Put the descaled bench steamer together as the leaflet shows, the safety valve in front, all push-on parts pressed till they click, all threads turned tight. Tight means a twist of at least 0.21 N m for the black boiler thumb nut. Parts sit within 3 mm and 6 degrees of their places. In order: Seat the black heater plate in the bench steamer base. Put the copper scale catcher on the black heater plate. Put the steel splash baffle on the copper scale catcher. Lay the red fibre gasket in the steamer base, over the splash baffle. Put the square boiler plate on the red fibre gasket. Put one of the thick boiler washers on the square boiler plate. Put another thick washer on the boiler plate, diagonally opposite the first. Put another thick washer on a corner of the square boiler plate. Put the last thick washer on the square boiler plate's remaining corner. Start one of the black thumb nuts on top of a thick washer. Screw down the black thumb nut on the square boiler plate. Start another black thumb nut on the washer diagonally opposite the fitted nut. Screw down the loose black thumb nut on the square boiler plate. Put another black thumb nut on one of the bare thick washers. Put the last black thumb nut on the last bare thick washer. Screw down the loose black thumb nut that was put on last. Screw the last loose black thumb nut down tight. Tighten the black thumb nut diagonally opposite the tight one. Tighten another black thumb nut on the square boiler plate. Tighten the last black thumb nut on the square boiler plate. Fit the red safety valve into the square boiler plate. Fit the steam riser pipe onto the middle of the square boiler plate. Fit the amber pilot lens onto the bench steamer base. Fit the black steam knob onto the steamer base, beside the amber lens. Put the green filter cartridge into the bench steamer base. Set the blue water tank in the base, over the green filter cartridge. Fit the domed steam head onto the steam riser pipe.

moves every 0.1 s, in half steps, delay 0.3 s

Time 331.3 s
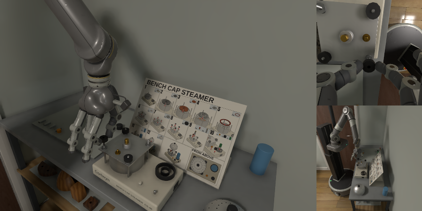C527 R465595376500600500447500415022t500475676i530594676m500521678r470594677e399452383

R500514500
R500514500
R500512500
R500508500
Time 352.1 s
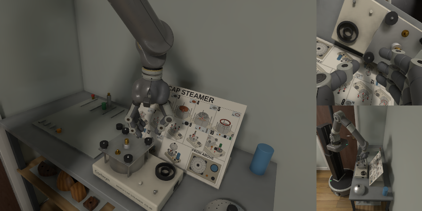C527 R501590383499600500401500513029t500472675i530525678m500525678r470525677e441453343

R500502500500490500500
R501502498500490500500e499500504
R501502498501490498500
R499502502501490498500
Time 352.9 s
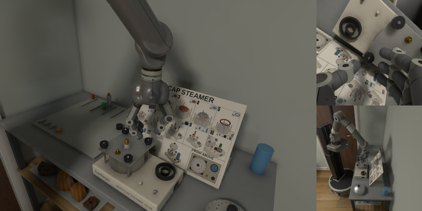C527 R500591383500600500400500497035t500470676i530528678m500528678r470528678e441453342

R500504500500494500500
R500506500500494500500
R500506500
R500506500500496500500
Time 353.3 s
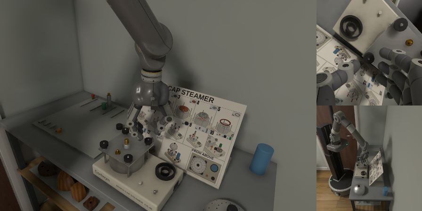C527 R500592383500600500400500491035t500470676i530528678m500528678r470528678e442454342

R500506500
R500504500
R498504499
R498504499
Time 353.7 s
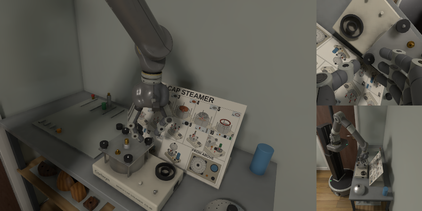C527 R500593383500600500401500488035t500470676i530528678m500528678r470528678e443454342

hold
hold
hold
R502510501500514500500
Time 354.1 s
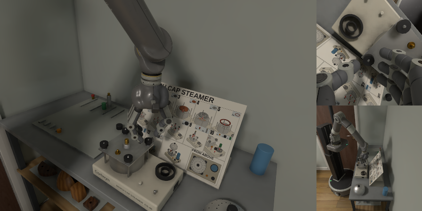C527 R500594383500600500401500488035t500470676i530528678m500528678r470528678e444455342

R502522501500526500500
R500530500500520500500
R500530500
R500522500
R500512500
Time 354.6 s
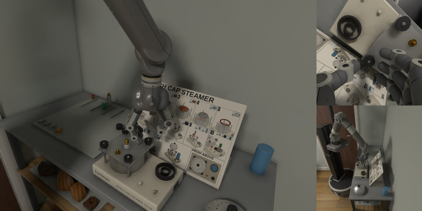C527 R501597383500600500400500500035t500470676i530528678m500528678r470528678e445457344

hold
hold
hold
R500500500t500504500i500496500m500496500r500495500
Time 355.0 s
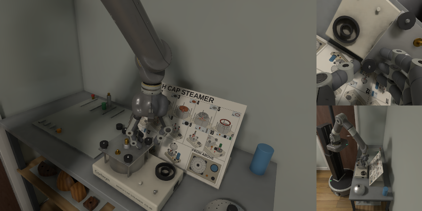C527 R500601383500600500400500501035t500470676i530528678m500528678r470528678e447458345

hold
Rt500504500m500496500r500495500
Rt500504500i500496500m500496500r500496500
Rt500501500i500500501m500500501r500499500
Rt500507498i500497499m500497499r500496499
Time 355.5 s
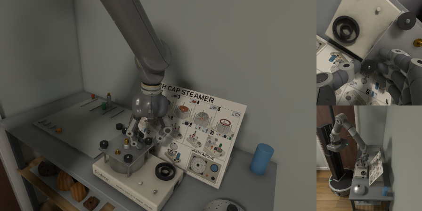C527 R500601383500600500400500501029t500473676i530525678m500525678r470524678e447458345

Rt500517493i500492497m500491497r500491497
Rt500520491i500490496m500489496r500490496
R500500500500524500500t500518493i500493498
R498498499500566500500t500518493i500495499m500487496r500495499
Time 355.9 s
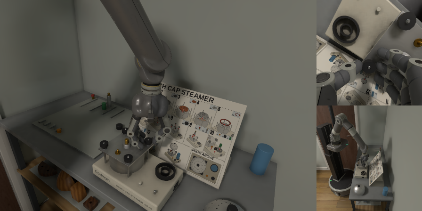C527 R501601383500600500400500501023t500477675i530520677m500523678r470518677e447458345

R498498499500594500500t500515495i500498500r500498500
R498498499500602500500t500513495
R497498500500604500500t500510496i500502501m500489497r500501501
R497498500500604500500t500508498i500503502m500490498r500503502
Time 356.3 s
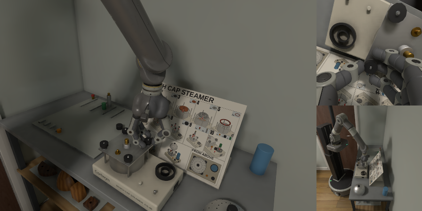C527 R501601383500600500409500542021t500480674i530512674m500524678r470511674e446458348

R497498500499602502500t500506499i500504502m500491498r500504502e480498541
R499498502497602500500t500504499m500492498
R499500502498602499500t500502499i500503501m500493498r500503501
R499500502500602500500t500501499i500504501m500495499r500503501
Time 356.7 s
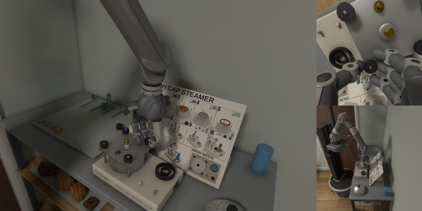C527 R501601383499600501466499594022t500479675i530515676m500524678r470513676e442457355

R497500500500602500500t500501500r500504501
R499500502500602500500t500501500i500503501m500496499
R499500502500602500500t500503499i500501500m500495498r500501500
R500500500500602500500m500495499
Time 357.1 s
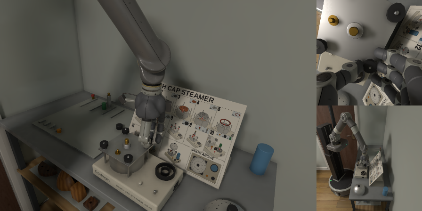C527 R501601383500600500542500591023t500477675i530519677m500523678r470517677e439458363

R500500500498602499500i500499500r500499500
R499500502500602500500t500504499m500495499
R499500502500602500500t500505499i500499500r500499500e478516544
R500500500499602502500t500504499
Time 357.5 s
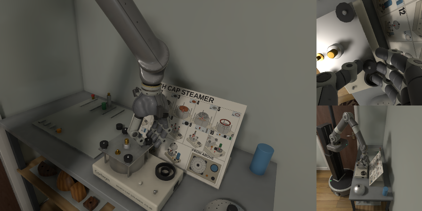C527 R500601383500600500594500534022t500477676i530520677m500523678r470518677e435459371

R500500500500600500500t500503499
R502500501500602500500t500502499m500496499
R502500501500602500500t500501500i500501500r500501500
R502500501500602500500
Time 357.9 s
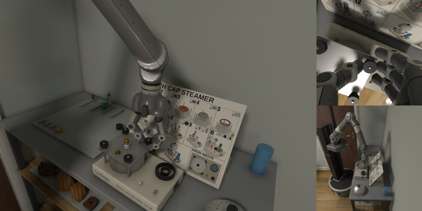C527 R500601383500600500591500458022t500477676i530519677m500523678r470517677e430463380

R500500500500602500500
R500500500499602502500e475534550
R500500500499602502500
R502502501498600499500m500497499
